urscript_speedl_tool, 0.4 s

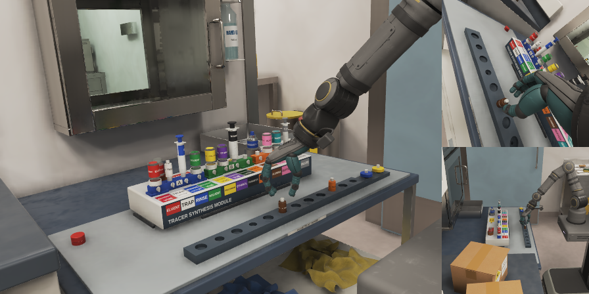R 108 293 755, 0 100 0, -93 0 38, 27, tips 13 20 104, 20 60 105, 5 60 105. Base. Camera 1145, -2 25 97, 100 7 0

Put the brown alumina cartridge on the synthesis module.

speedl(in_tool([0.000, 0.002, 0.047, 0.00, 0.00, 0.00]), a=5)
rq_move(169)
set_thumb([0.000, 0.000, 0.000])
set_index([0.000, 0.000, 0.000])
set_middle([0.000, 0.000, 0.000])
set_base([0.000, 0.000, 0.000])
